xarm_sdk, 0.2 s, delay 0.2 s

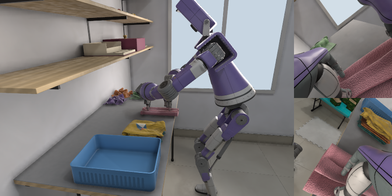R 315 -48 32, -1 -14 -99, 7 99 -14, 17, tips 15 24 124, 15 69 126, 6 43 74, -10 40 66. L 480 -42 32, 0 -14 -99, 1 99 -14, 17, tips 15 -24 124, 15 -69 125, 7 -43 74, -10 -40 66. Base. Camera 181 1299 569, 21 -92 -32, -98 -21 -3
right.set_servo_cartesian([315.2, -47.6, 32.0, -171.9, 0.0, 175.7])
right.set_gripper_position(153)
right.move_thumb(15.1, 23.9, 124.4)
right.move_index(14.9, 69.2, 125.6)
right.move_middle(6.2, 43.1, 73.8)
right.move_ring(-9.8, 39.9, 65.8)
left.set_servo_cartesian([479.8, -41.6, 32.4, -171.7, 0.2, 179.3])
left.set_gripper_position(153)
left.move_thumb(14.7, -24.1, 124.2)
left.move_index(14.9, -69.2, 125.1)
left.move_middle(6.6, -43.4, 73.8)
left.move_ring(-9.9, -39.8, 66.4)
base.move(0.0, 0.0, 0.0)

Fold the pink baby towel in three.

right.set_servo_cartesian([315.4, -56.3, 30.5, -171.9, 0.0, 175.7])
right.move_thumb(14.4, 23.7, 124.1)
right.move_index(15.2, 68.6, 125.5)
right.move_middle(6.1, 43.2, 74.0)
left.set_servo_cartesian([480.4, -49.8, 31.5, -171.7, 0.3, 179.3])
left.set_gripper_position(155)
left.move_thumb(14.4, -23.8, 123.8)
left.move_index(14.8, -69.4, 125.1)
left.move_middle(6.5, -43.4, 73.8)
left.move_ring(-9.9, -39.8, 66.5)
base.move(-0.1, 0.0, 0.0)
